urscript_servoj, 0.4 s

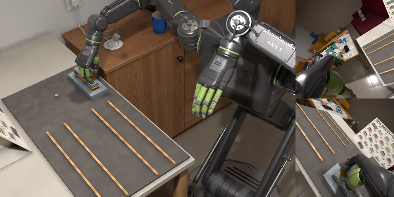R joints 74 118 -80 111 108 -50 -22, 298 -531 928, -2 0 -100, 98 18 -2, 16, tips 14 31 124, 24 62 125, 6 62 125, -10 42 56, -22 42 51. L joints 131 36 -79 115 99 -101 80, 364 92 1190, 0 0 -100, -100 0 0, 96, tips 15 12 123, 21 -106 124, 4 -106 125, -13 -107 122, -28 -104 102. Torso joints 361. Base. Camera 1082 577 1945, -53 -54 -65, -67 74 -6
servoj([1.2996, 2.0548, -1.4012, 1.9370, 1.8810, -0.8700, -0.3825]) # right
rq_move(214) # right
set_thumb([0.014, 0.031, 0.124]) # right
set_index([0.024, 0.062, 0.125]) # right
set_middle([0.006, 0.062, 0.125]) # right
set_ring([-0.010, 0.042, 0.056]) # right
set_little([-0.022, 0.042, 0.051]) # right
servoj([2.2814, 0.6200, -1.3709, 2.0013, 1.7216, -1.7646, 1.4021]) # left
rq_move(0) # left
set_thumb([0.015, 0.012, 0.123]) # left
set_index([0.021, -0.106, 0.124]) # left
set_middle([0.004, -0.106, 0.125]) # left
set_ring([-0.013, -0.107, 0.122]) # left
set_little([-0.028, -0.104, 0.102]) # left
set_torso([0.361])
set_base([0.000, 0.000, 0.0000])

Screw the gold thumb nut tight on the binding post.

servoj([1.1790, 2.0905, -1.3241, 2.1568, 1.2931, -0.8566, 0.6644]) # right
rq_move(253) # right
set_thumb([0.017, 0.048, 0.118]) # right
set_index([0.022, 0.054, 0.122]) # right
set_middle([0.006, 0.054, 0.121]) # right
set_ring([-0.010, 0.043, 0.056]) # right
set_little([-0.021, 0.042, 0.051]) # right
servoj([2.2822, 0.6182, -1.3707, 1.9993, 1.7217, -1.7650, 1.4021]) # left
set_base([0.000, 0.000, -0.0002])
